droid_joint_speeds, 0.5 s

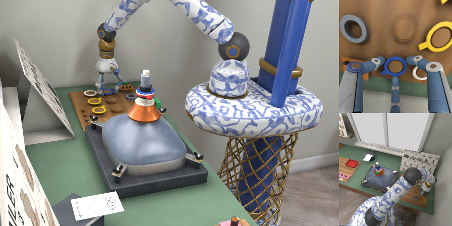R joints 34 48 -11 93 12 40 -31, 438 -334 20, 0 0 -100, 94 -33 0, 55, tips 0 -36 146, 31 18 146, -31 17 147. Torso joints 495. Base. Camera 819 1152 711, -37 -81 -46, -92 38 8

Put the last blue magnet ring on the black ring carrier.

[0.00, -0.01, 0.00, 0.00, 0.00, 0.01, 0.00, 0.75, 0.000, 0.007, -0.002, -0.009, -0.005, -0.002, 0.011, -0.005, -0.003, 0.000, 0.000, 0.000, 0.000]
